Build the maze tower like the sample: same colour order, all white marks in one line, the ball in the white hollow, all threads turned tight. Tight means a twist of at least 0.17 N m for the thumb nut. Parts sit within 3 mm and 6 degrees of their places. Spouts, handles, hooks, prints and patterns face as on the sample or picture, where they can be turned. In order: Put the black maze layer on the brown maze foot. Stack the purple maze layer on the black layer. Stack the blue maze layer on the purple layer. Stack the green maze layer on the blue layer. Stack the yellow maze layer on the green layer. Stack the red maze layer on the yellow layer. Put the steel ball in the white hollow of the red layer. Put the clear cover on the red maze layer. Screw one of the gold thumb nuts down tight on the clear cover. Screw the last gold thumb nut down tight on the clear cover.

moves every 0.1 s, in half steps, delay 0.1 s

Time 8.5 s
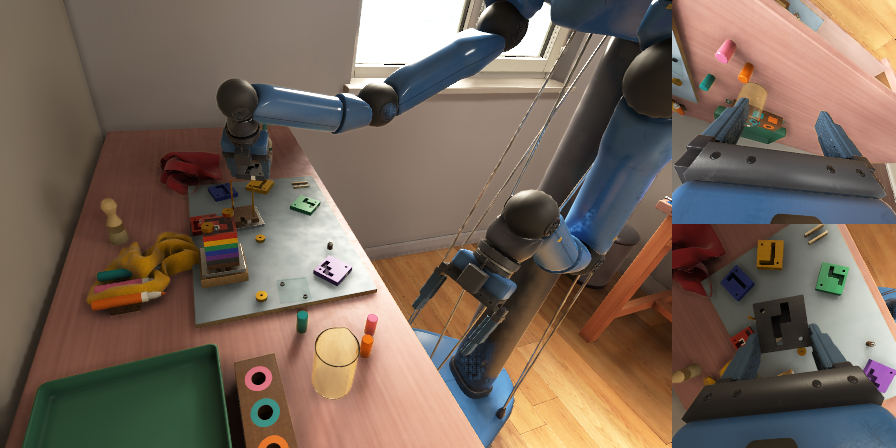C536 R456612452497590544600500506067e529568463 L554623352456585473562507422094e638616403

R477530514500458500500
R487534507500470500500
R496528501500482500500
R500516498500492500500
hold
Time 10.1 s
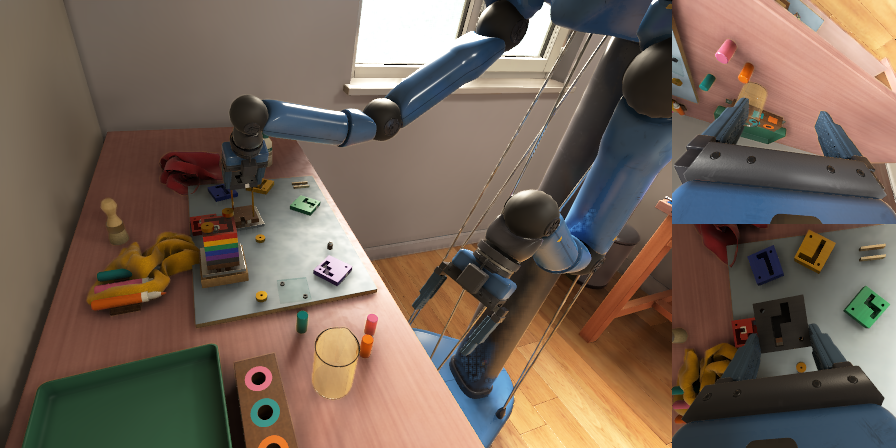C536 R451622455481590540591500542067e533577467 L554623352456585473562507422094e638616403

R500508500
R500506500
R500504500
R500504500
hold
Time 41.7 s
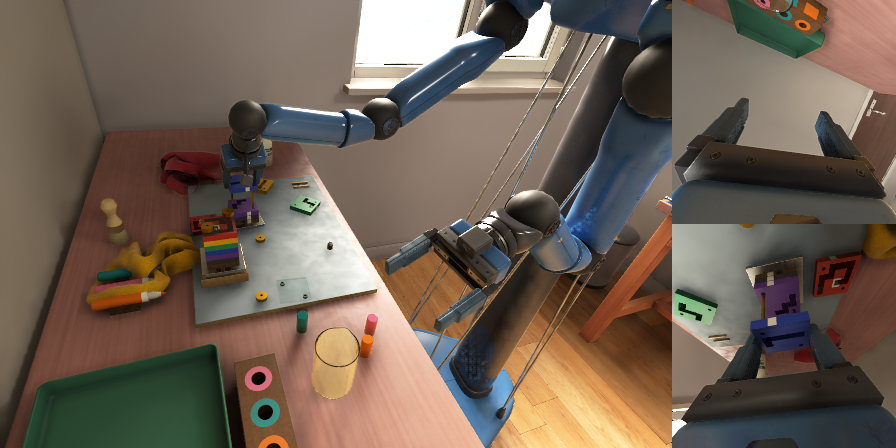C536 R449624459480588543409500458067e533578468 L533592339419531451555514418094e639616403

R500506502
R500506500
hold
hold
hold
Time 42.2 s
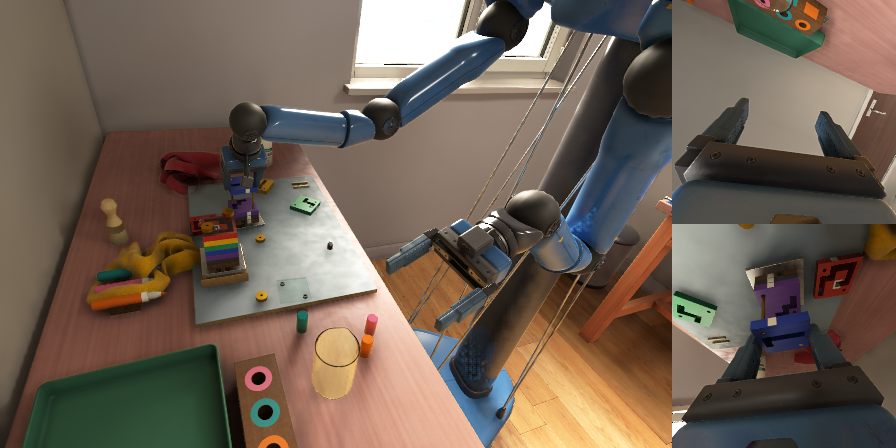C536 R449625459481588542409500458067e533578468 L533592339419531451555514418094e639616403

hold
R500512500
R500528500
R500544500
R500554500
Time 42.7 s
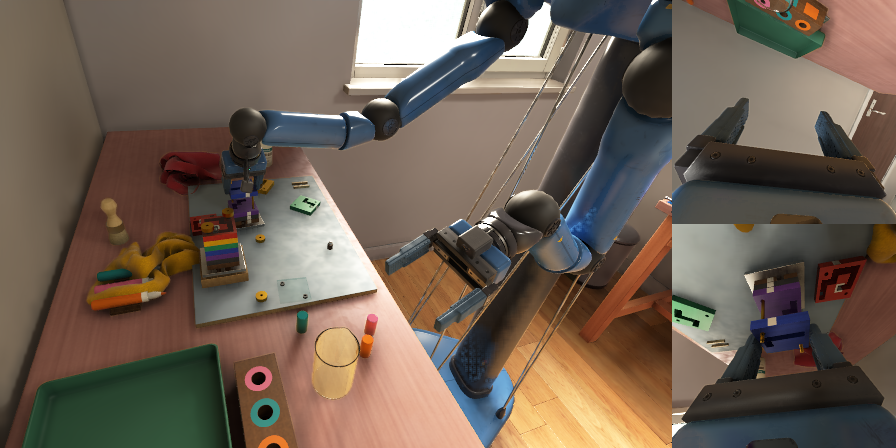C536 R449629459481588542409500458067e533578468 L533592339419531451555514418094e639616403

R500546500
R500528500500500500512
R502512500
hold
hold
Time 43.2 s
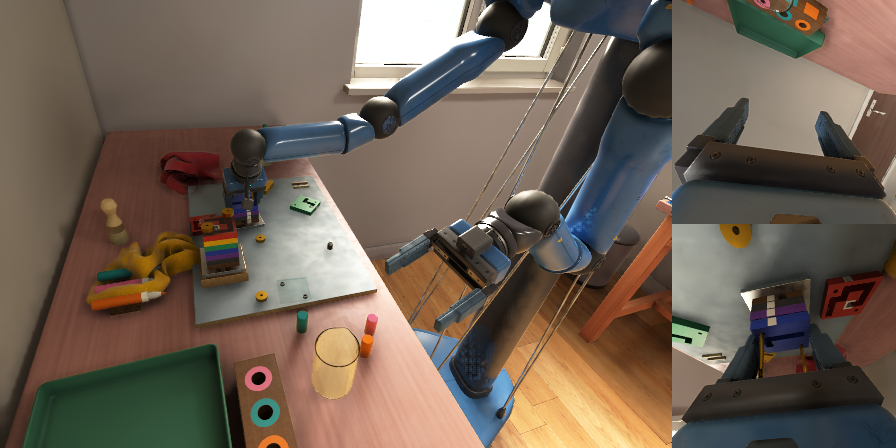C536 R449639459481588543409500458067e532577468 L533592339419531451555514418094e639616403

R500500502
hold
hold
hold
R500486500
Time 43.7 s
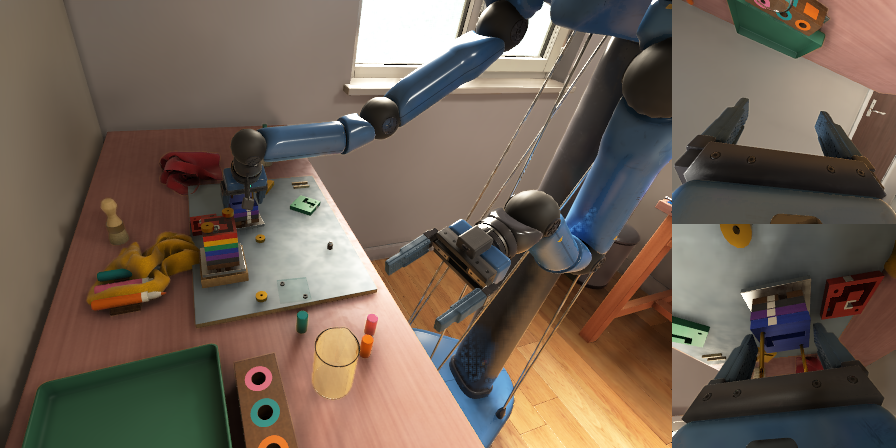C536 R449639459481588543409500458079e532577468 L533592339419531451555514418094e639616403

R500468500
R500440500
R502418501
R510414506498492499500
R520424515493482498503
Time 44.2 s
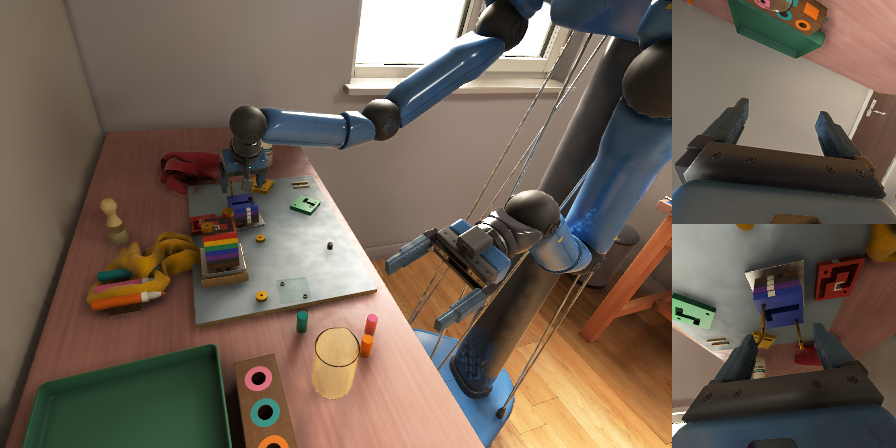C536 R449624459480589542410500457079e533578468 L533592339419531451555514418094e639616403

R541454531490476494500
R559486547490472492500
R572508558490468492500
R579522560488464493500
R581534558488462493500
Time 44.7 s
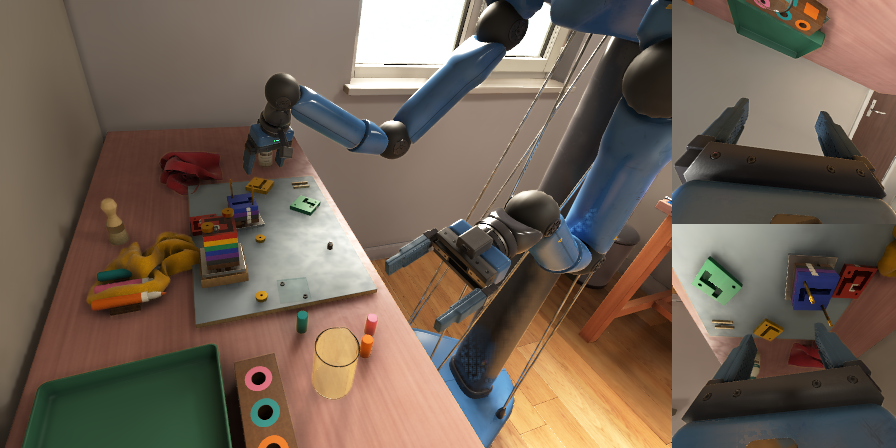C536 R464617470475593527424499435082e544594478 L533592339419531451555514418094e639616403

R579546552490462492500
R575564537492462485500
R566580523495464479500
R552586510495468481500
R538582503495474487500
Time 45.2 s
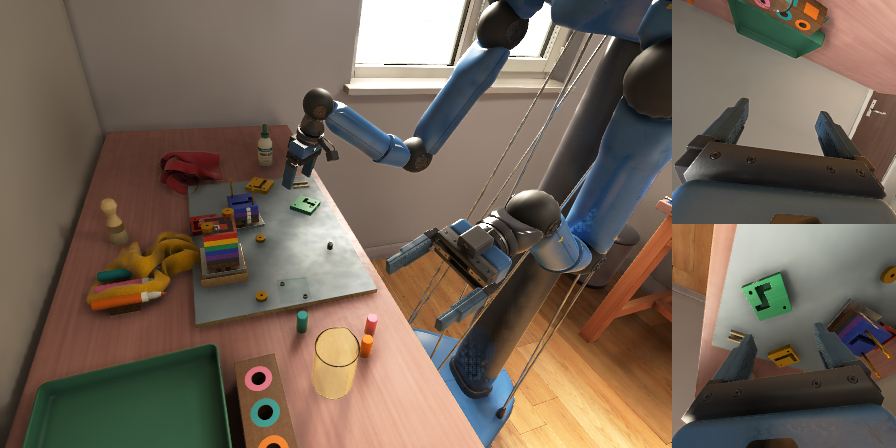C536 R484634481481598510452499412082e564609491 L533592339419531451555514418094e639616403

R528560503498484492500
R520534507499494496500
R512514505
hold
hold
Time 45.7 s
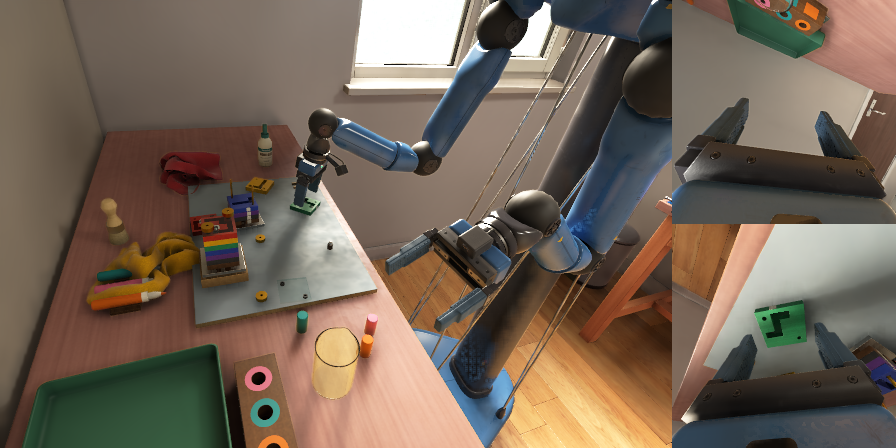C536 R490645482485599506461500408082e573612494 L533592339419531451555514418094e639616403

hold
R500508500
R500516500
R500524502
R500526502
R500522500
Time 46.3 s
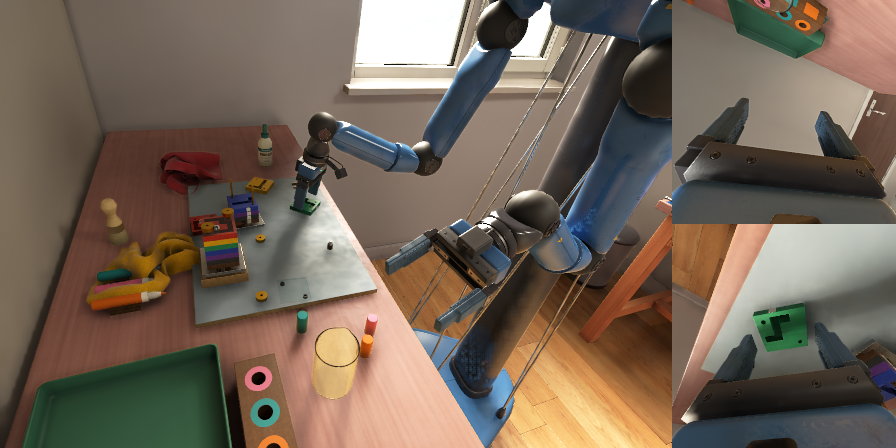C536 R490649482485599506461500408082e574613494 L533592339419531451555514418094e639616403

R500516500
R500508500
R500502500
hold
R500500500500500500460
R500500500500500500460
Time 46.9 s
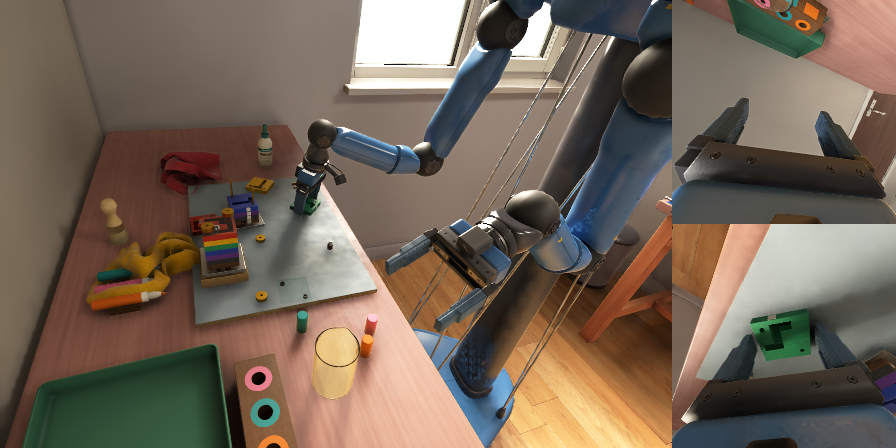C536 R490653482485599506461500408082e575613495 L533592339419531451555514418094e639616403

R500500500500500500460
hold
R500498500500500500460
R500498500500500500490
R500500500500500500490
R502500500500500500490
hold
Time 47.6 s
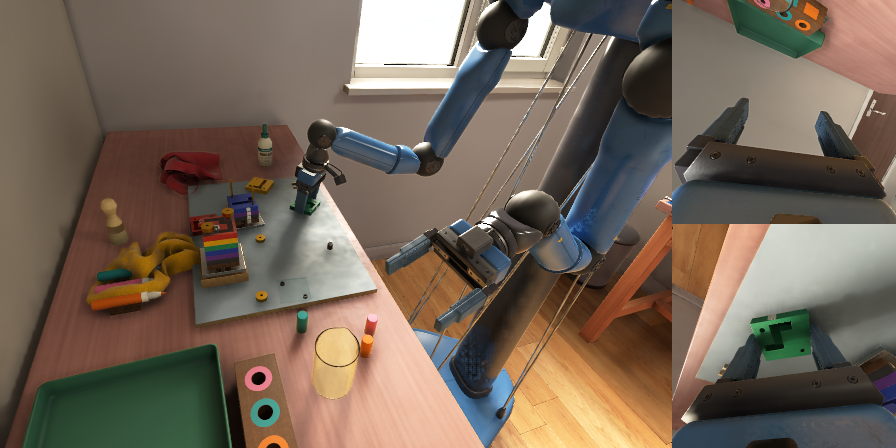C536 R490653482485599506461500408067e574613495 L533592339419531451555514418094e639616403

hold
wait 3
R500486500
R500468500500504500500
R498440500500512502500
R493418498499518504500
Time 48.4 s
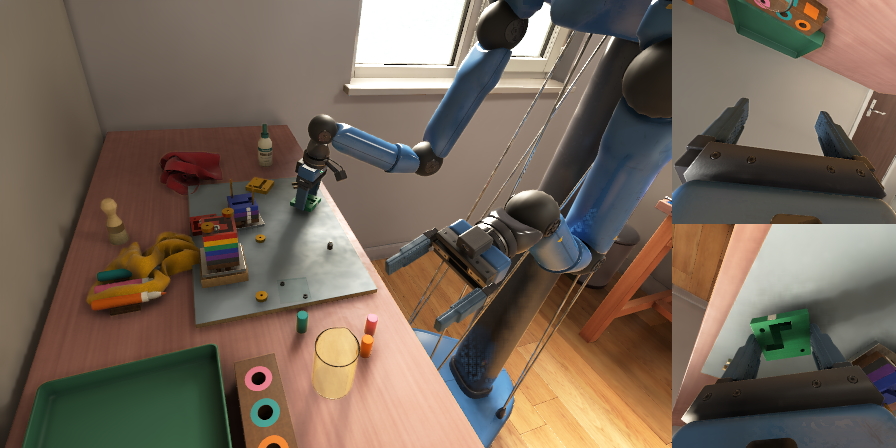C536 R490648482485599506459500409067e574613494 L533592339419531451555514418094e639616403

R476410487496524509500
R455414476495530514500
R435430465495534512500
R423448456495538503500
R415460451497538497500
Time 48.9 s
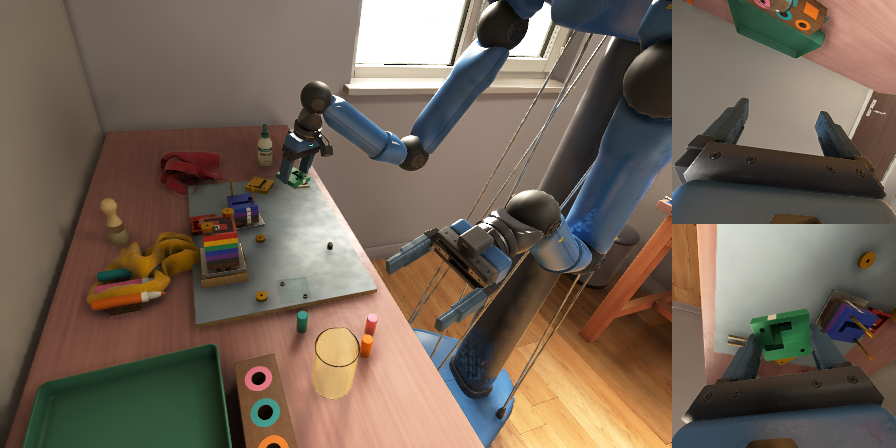C536 R478626476479597508436492424067e561607490 L533592339419531451555514418094e639616403

R416466453500538492500
R420470454501536487500
R427476457501534487500
R439486462500528494500
R451498471500520498500
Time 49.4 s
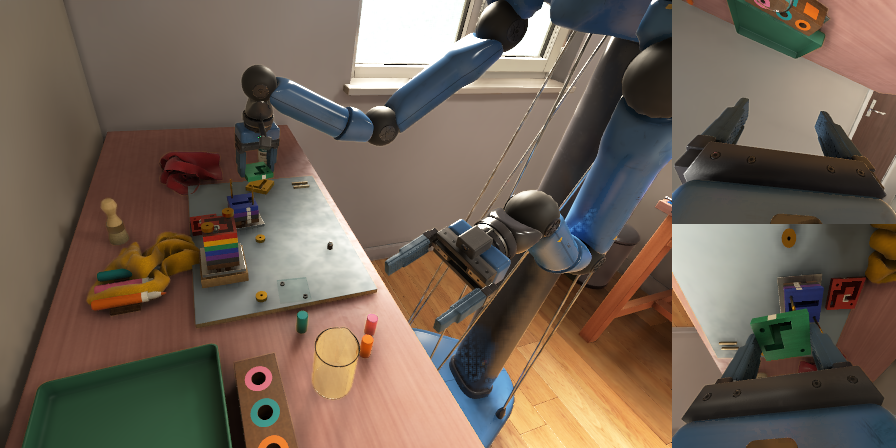C536 R456618463492599514413500451067e535586479 L533592339419531451555514418094e639616403

R466512480500512500500
R479520489
R489518497
R496506499
R500500500
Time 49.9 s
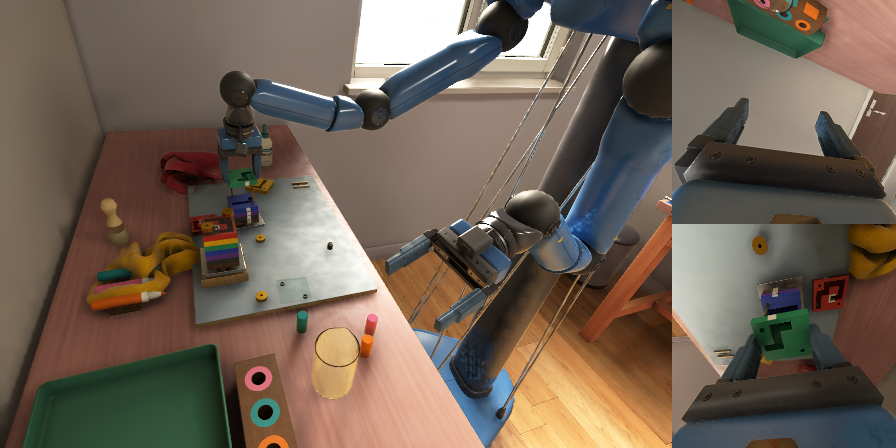C536 R449621459494599515409500458067e528575476 L533592339419531451555514418094e639616403

R502500500500502500500
hold
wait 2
R500500502
R500502502
R500506502
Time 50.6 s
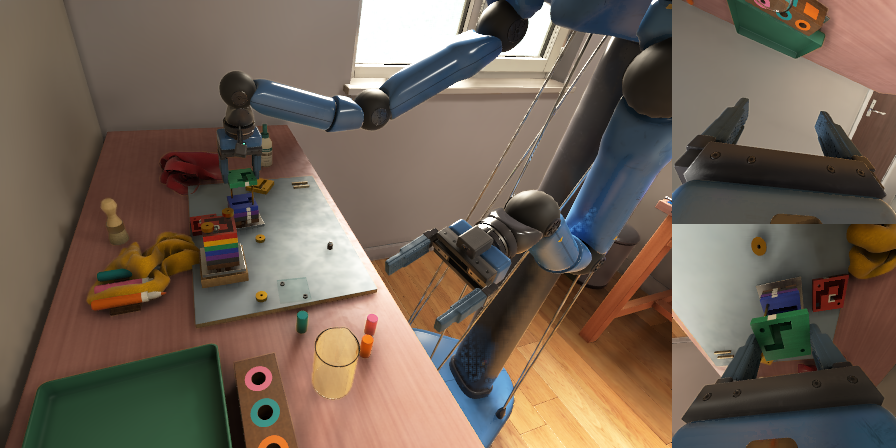C536 R449621459494599515409500459067e528575476 L533592339419531451555514418094e639616403

R500508502498498500500
R500510502
R500508502
R500506500
R500506500
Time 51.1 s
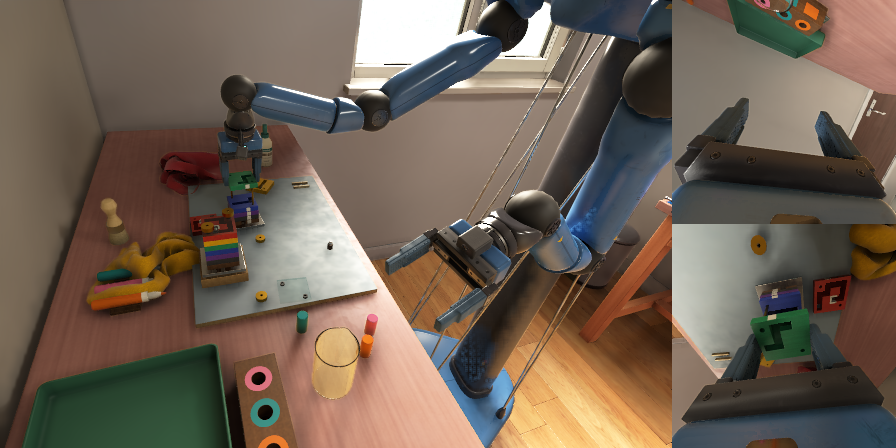C536 R449623460493599514409500458067e528576476 L533592339419531451555514418094e639616403

R500504500
R500504500
hold
hold
hold
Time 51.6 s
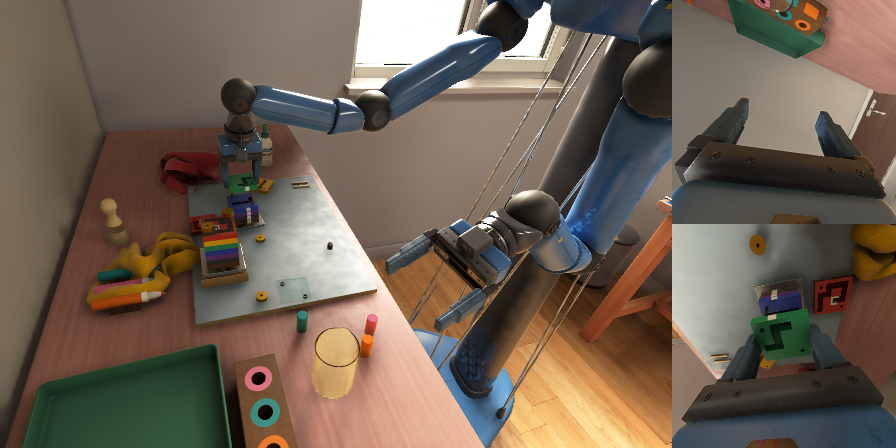C536 R449625460493599514409500458067e528576476 L533592339419531451555514418094e639616403

hold
R502500500
R502502500502502501500
R502504500
R502506500
R500508500
R500508500
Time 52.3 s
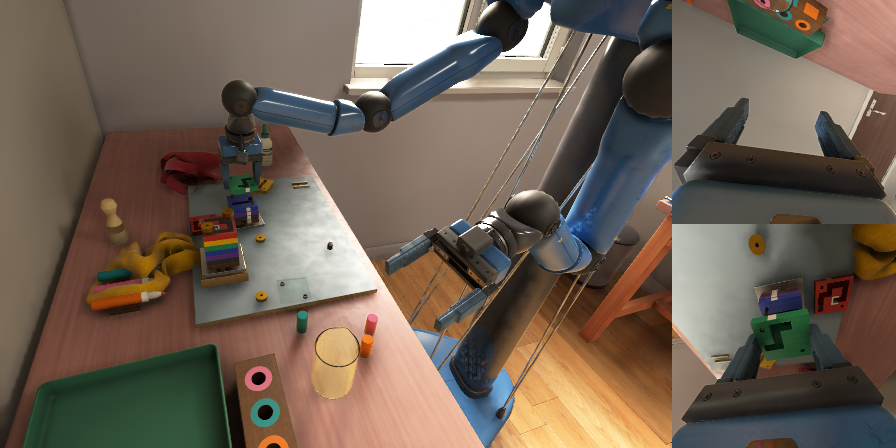C536 R449626459493599515409500459067e529576476 L533592339419531451555514418094e639616403

R500506500
hold
hold
hold
R500508502
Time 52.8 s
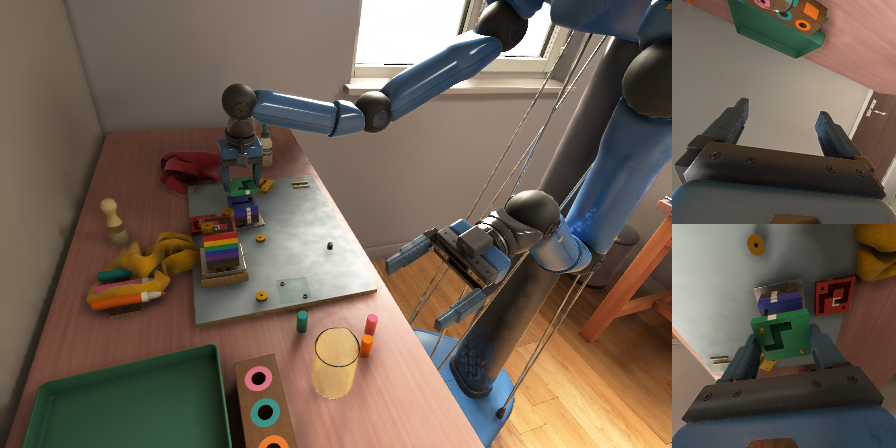C536 R449627459493599515409500459067e529576476 L533592339419531451555514418094e639616403

R500520502
R502534500
R500540500
R500534500
R500520500500500500512
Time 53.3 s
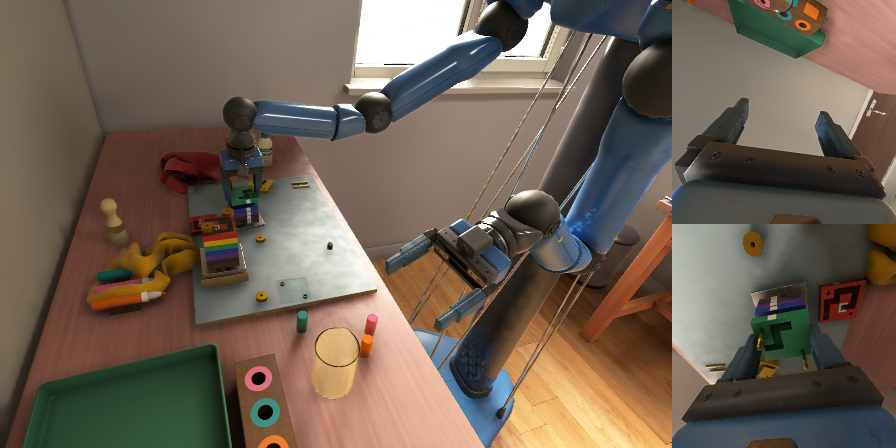C536 R449635460493599515409500459067e529577476 L533592339419531451555514418094e639616403

R500508500
hold
hold
hold
hold
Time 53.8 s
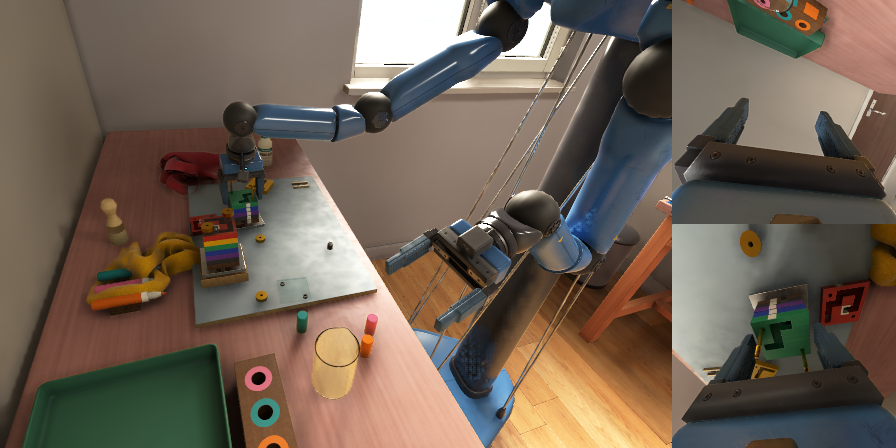C536 R449637459493599515409500459079e529577476 L533592339419531451555514418094e639616403

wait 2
R502486500
R502468500
R500446500500498500500
R500428502500492500500
R501428510498472499500
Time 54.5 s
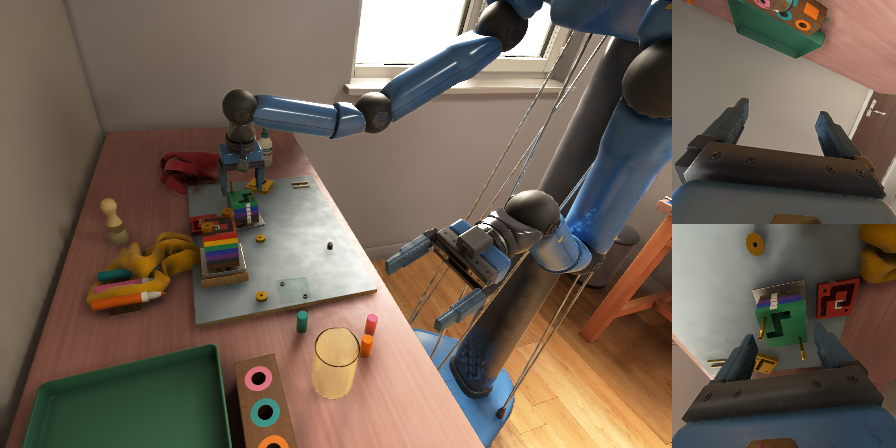C536 R449628459493599515410500457079e529577476 L533592339419531451555514418094e639616403

R501442518497452497503
R502466531497444497500
R502486541498444499500
R503502545497444497500
R502510541499442496500
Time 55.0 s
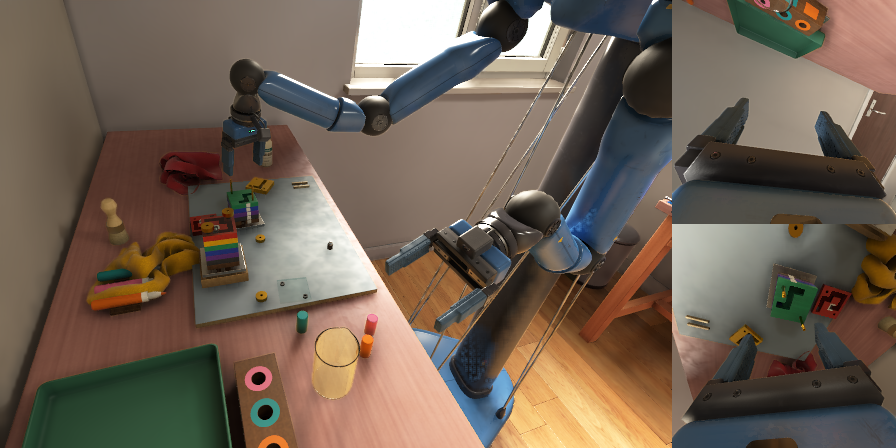C536 R449617467489599508439499421082e530580481 L533592339419531451555514418094e639616403

R502516541499442496500
R503516538499442496500
R503516538499442496500
R504516540499442496500
R504514540499442496500
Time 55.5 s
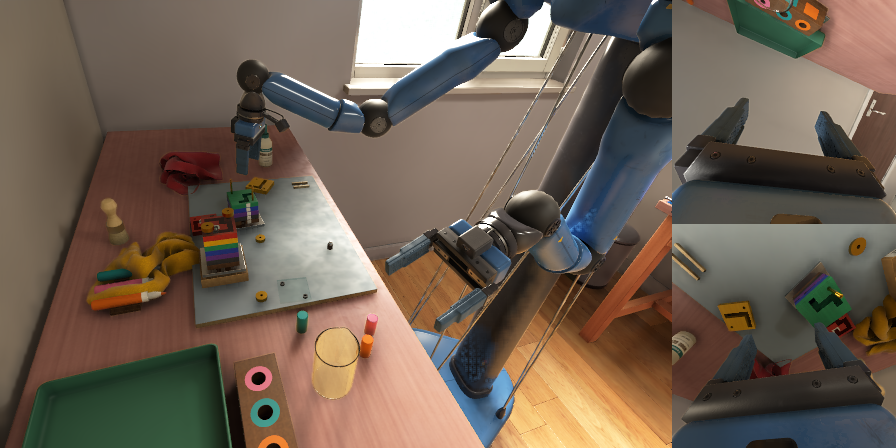C536 R450622478491600501490500400082e532585489 L533592339419531451555514418094e639616403

R504514540501442498500
R504516540501442498500
R504516540501442496500
R504516540501442498500
R504516540503442497500
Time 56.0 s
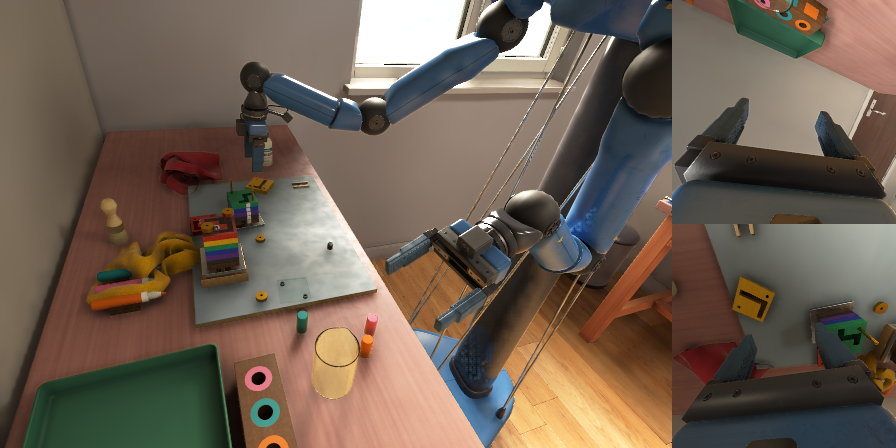C536 R451626490495600497545499411082e532586496 L533592339419531451555514418094e639616403

R506518540503442497500
R504520540503442497500
R504532540503442497500
R503540538504444499500
R503552528502450500500
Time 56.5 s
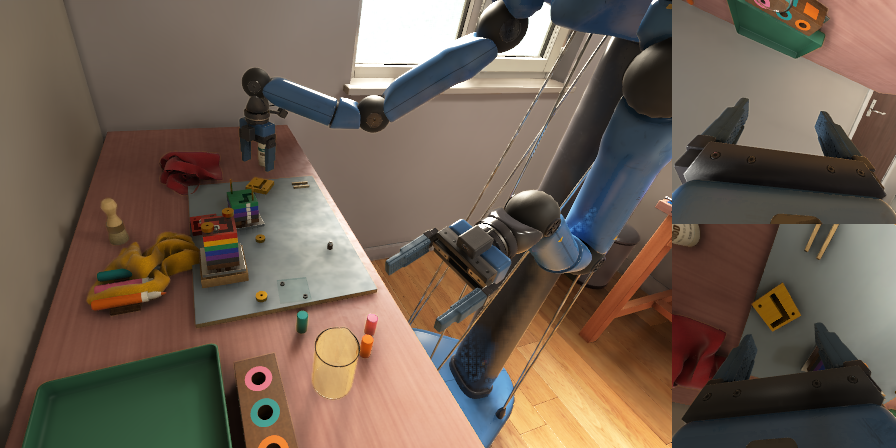C536 R453633501499600498586500448082e532586501 L533592339419531451555514418094e639616403

R502558518502456500500
R501550510502470501500
R501534504502484501500
R500516500502492500500
R500504498
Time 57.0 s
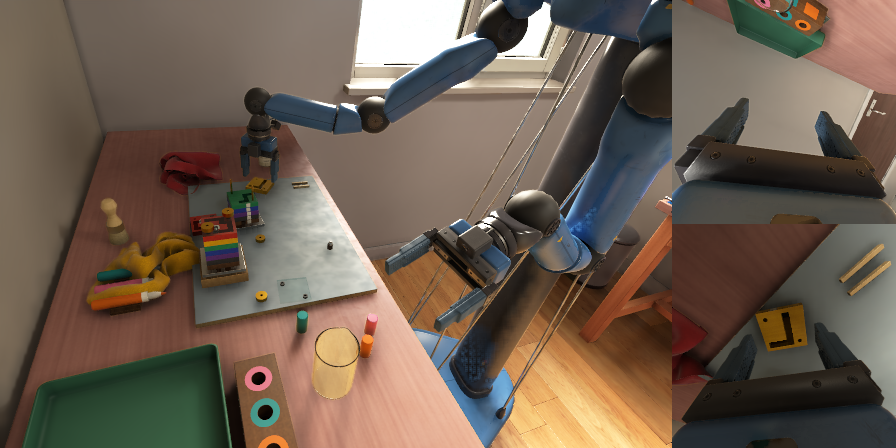C536 R453646505500600500597500476082e533587502 L533592339419531451555514418094e639616403

hold
hold
R500508502
R500518502
R500524500
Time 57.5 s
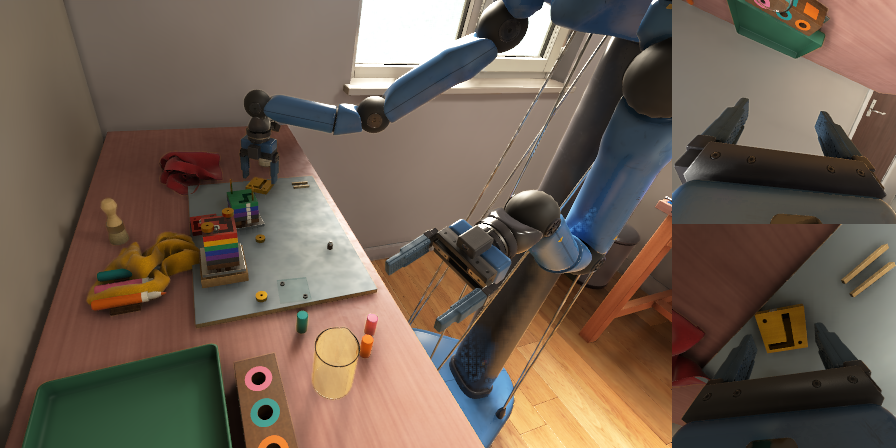C536 R453647505500600500597500477082e533587502 L533592339419531451555514418094e639616403

R500524500
R500522500
R500516500
R500508500
hold
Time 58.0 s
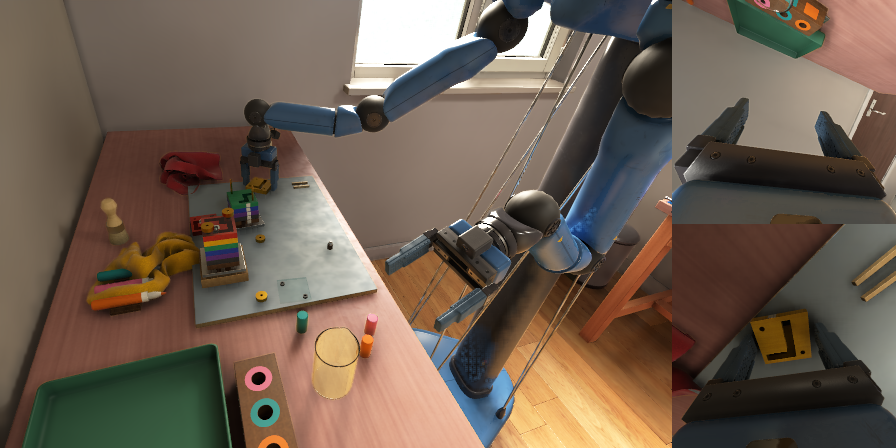C536 R453653504500600500597500477082e532586502 L533592339419531451555514418094e639616403

hold
R500500500500500500460
R500500500500500500460
R500500500500500500460
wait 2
R500498500500500502460
R502498500500500502490
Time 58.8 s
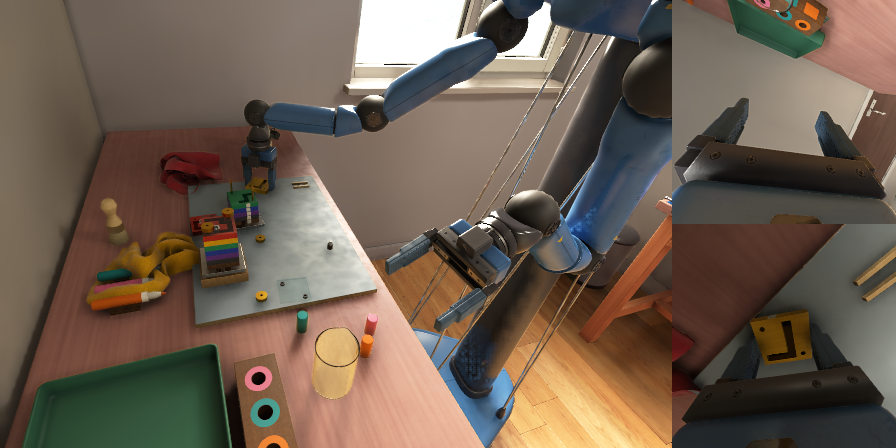C536 R453653504500600500597500477068e532586502 L533592339419531451555514418094e639616403

R502500500500500500490
R500498500500500500490
hold
R500500500
hold
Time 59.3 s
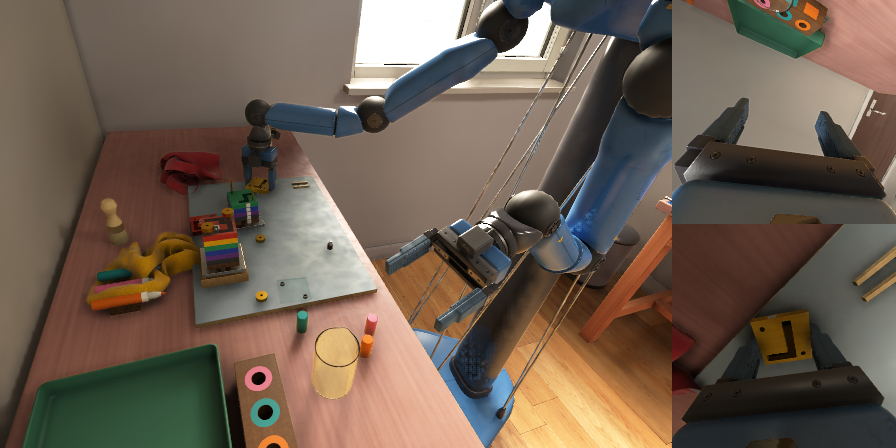C536 R453653504499600500597501477067e533587502 L533592339419531451555514418094e639616403

hold
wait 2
R500486500500504500500
R500468500500512500500
R500450500500530498500
R502436500500548498500
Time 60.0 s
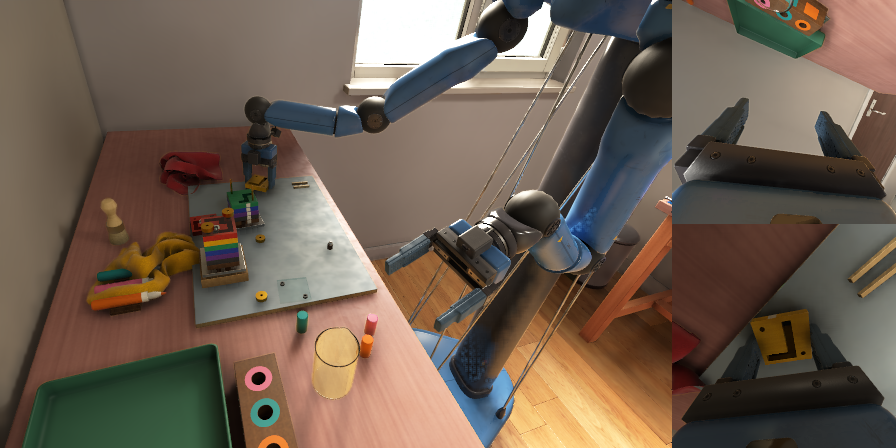C536 R453650504499600500596501473067e533587502 L533592339419531451555514418094e639616403

R500436492500554500500
R499448480500556500500
R498460469500558498500
R497470464500558498500
R497476462500558500500
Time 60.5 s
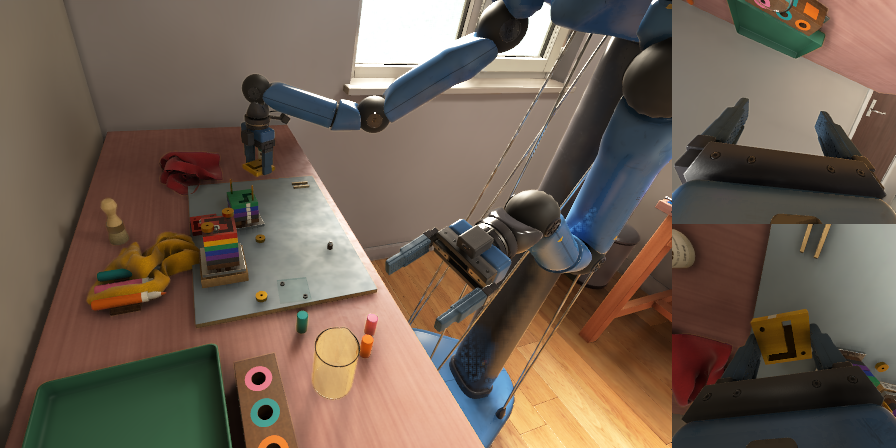C536 R453635501500600500570500429067e532586500 L533592339419531451555514418094e639616403

R498478461500558500500
R498476461500558500500
R498476461500558500500
R498478459498558500500
R496478460498558499500
